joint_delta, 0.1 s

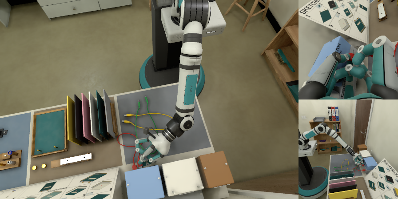R joints 16 53 84 -114 47 -35, 771 -373 99, 48 -83 -30, -6 30 -95, 9, tips 0 -4 144, 26 -8 108, 8 15 149, -6 16 149, 20 7 93. Torso joints 554. Base. Camera 859 -324 927, -40 4 -91, 19 98 -4

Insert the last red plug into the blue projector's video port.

R500502495502498496491t500517487i500500500m493484491r505483491l500500500
